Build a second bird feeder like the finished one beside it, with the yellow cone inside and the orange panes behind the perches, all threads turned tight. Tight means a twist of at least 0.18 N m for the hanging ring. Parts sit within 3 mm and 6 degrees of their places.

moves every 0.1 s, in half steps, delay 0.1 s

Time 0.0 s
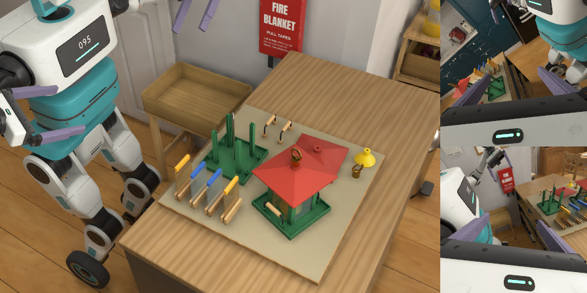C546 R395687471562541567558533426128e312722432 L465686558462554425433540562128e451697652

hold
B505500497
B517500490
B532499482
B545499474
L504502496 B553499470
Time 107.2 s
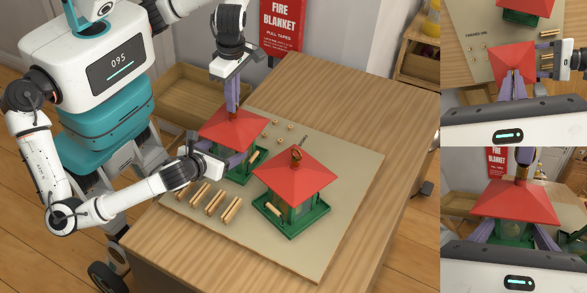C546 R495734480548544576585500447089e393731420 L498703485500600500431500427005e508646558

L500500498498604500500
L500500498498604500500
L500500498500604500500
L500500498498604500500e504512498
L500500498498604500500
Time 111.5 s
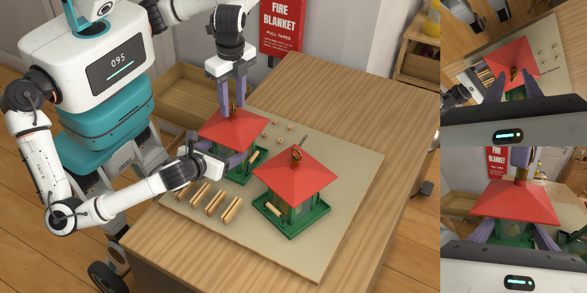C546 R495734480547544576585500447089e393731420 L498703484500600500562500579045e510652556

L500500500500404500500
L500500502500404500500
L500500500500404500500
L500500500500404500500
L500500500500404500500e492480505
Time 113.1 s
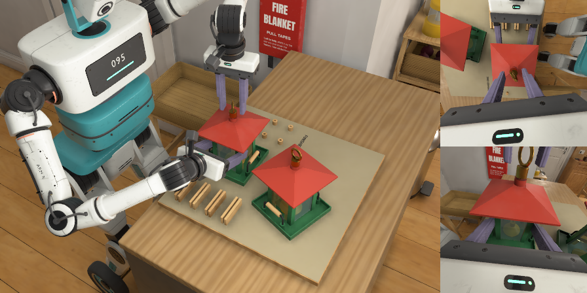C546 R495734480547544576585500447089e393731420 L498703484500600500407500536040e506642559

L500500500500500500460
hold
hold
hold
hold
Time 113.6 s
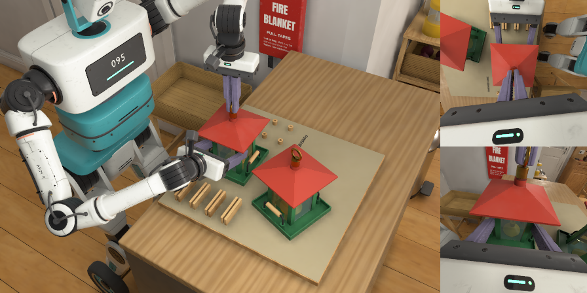C546 R495734480547544576585500447089e393731420 L498703484500600500407500536006e506642559

L500500500500516500500
L500500500500542500500
L500500500500568500500
L500500500500584500500
L502500500500592500500e508516499
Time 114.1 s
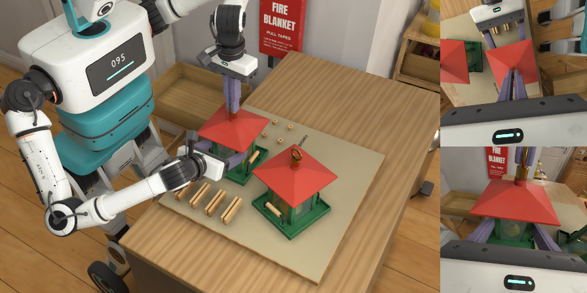C546 R495734480547544576585500447089e393731420 L498703484500600500432500574005e507645558

L502500500500596500500
L502500500500596500500
L502500500500596500500e506514499
L500500500500596500500
L500500500500596500500
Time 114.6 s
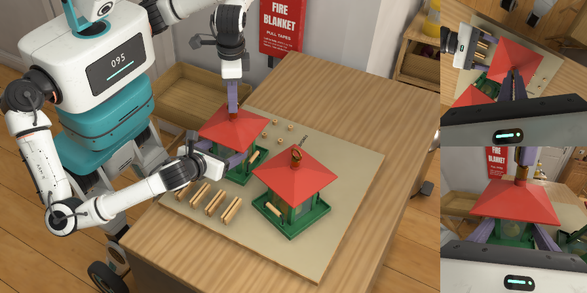C546 R495734480548544576585500447089e393731420 L498703485500600500516500599005e509649557

L500500500500596500500
L500500500500596500500
L500500500500596500500e504512498
L500500498500596500500
L500500498500590500500
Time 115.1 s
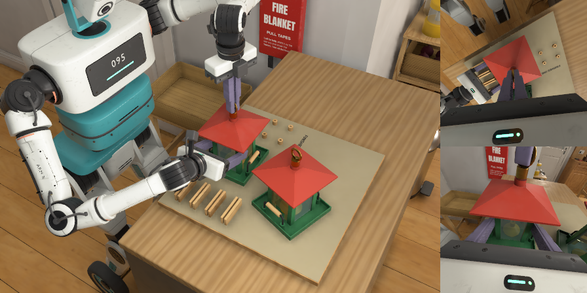C546 R495734480548544576585500447089e393731420 L498703485500600500588500548005e511654556

L500500498500578500500
L500500498500556500500
L500500498500526500500
hold
hold
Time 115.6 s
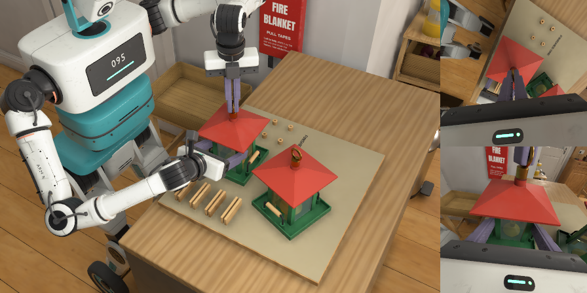C546 R495734480548544576585500447089e393731420 L498703485500600500600500508005e511656555

L500500498500500500540
hold
hold
hold
hold
hold
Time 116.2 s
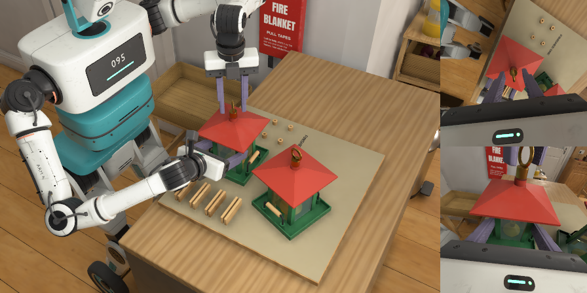C546 R495734480548544576585500447089e393731420 L498703484500600500600500508045e511656555

L500500502500494500500
L500500500500468500500e496488504
L500500500500438500500
L500500500500414500500
L500500500500400500500
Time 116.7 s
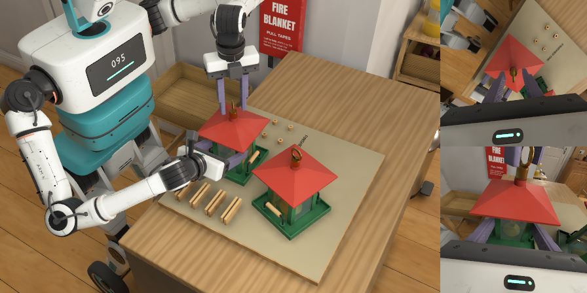C546 R495734480548544576585500447089e393731420 L498703484500600500592500539045e511654556

L500500500500394500500
L500500500500392500500e495482507
L500500500498392500500
L500498500500394500500e493478509
L500500500500394502500
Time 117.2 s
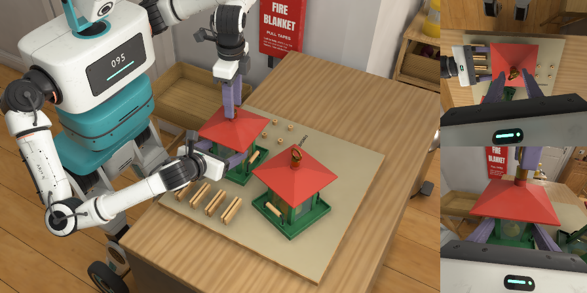C546 R495734480548544576585500447089e393731420 L498703485500600500516500599045e509649557

L500500500500392500500
L500500500500392500500e491480507
L500500500500394500500
L500500500500394500500
L500500500500392500500
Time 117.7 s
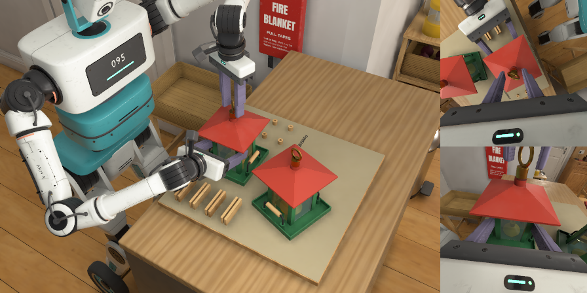C546 R495734480548544576585500447089e393731420 L498703484500600500425500566045e507644558

L500498500500392500500e486474505
L500500500500394500500
L500500500500394500500
L500500500500394500500
L500500500500392498500e482472504
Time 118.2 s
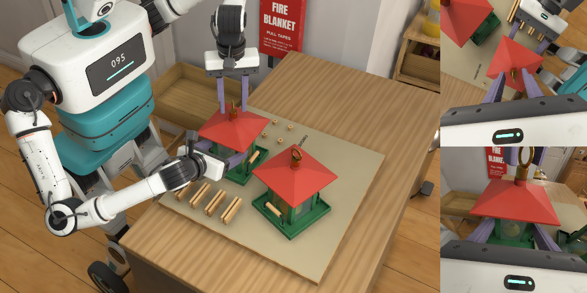C546 R495734480548544576585500447089e393731420 L498703484499600500402500482045e504639559

L498500500500392500500
L500498500500394500500
L502500500500394500500
L500500500500392500500e478472500
L500500500500392500500
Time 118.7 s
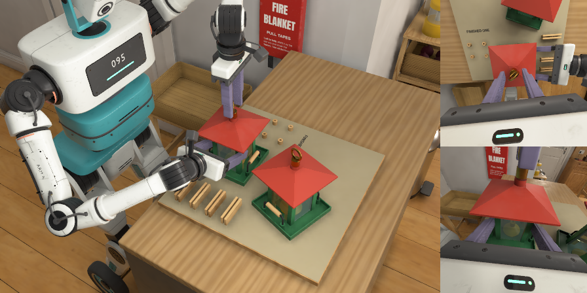C546 R495734480548544576585500447089e393731420 L498703484499600500473500404045e498631559

L500500500500394500500
L500500500500394500500
L500500500500394500500e469468493
L500500500500396500500
L500498500500406500500
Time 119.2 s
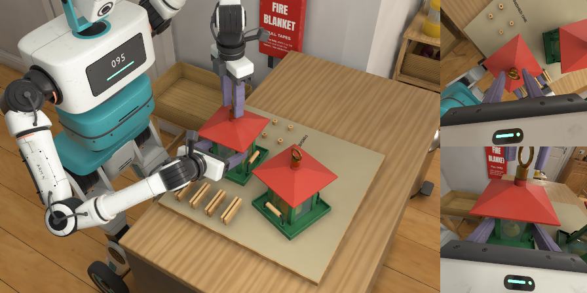C546 R495734480548544576585500447089e393731420 L498703484500600500560500420045e493625559

L500500502502424500500
L500500500500456500500
L500500500500484500500
hold
L500500500500502500460
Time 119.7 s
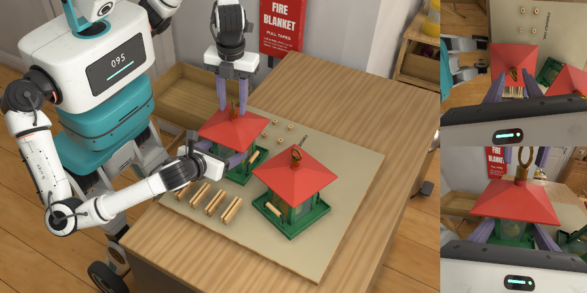C546 R495734480548544576585500447089e393731420 L498703485500600500594500465045e488621557

L500500500500502500460
L500500500500500500460
hold
L500500500500500500471
hold
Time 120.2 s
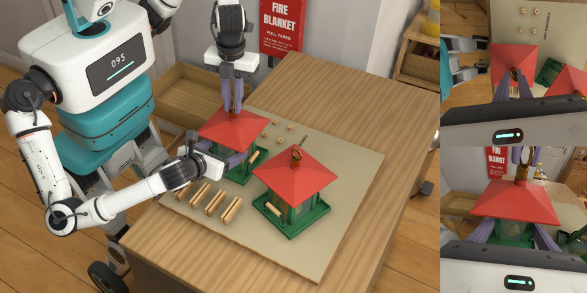C546 R495734480548544576585500447089e393731420 L498703484500600500593500464005e488621557

hold
hold
hold
hold
L500500500500506500500
